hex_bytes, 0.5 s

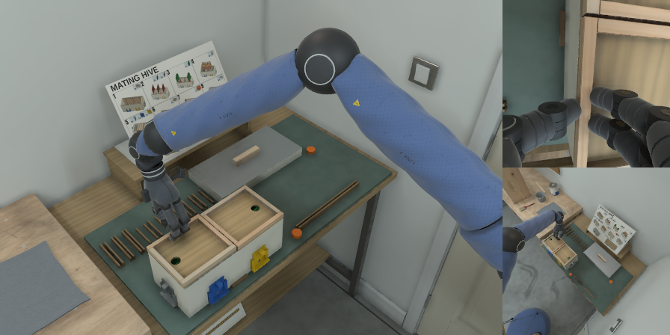R -216 1016 892, 18 97 -17, 66 -25 -71, 6, tips 0 -16 176, 15 12 178, -15 12 178. Base. Camera 1189, -1 66 75, 100 1 0

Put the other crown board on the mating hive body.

80D7FD83C800800800FFF8006EE8828008D58668008DF86B800800800
